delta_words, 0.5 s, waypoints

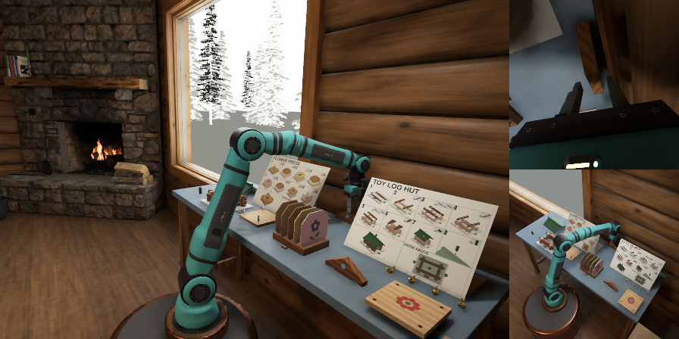R 481 465 1308, 0 100 1, 84 0 54, 44. Base. Camera 540, 1 21 98, 100 -3 0

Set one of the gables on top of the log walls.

R down 40 away 1
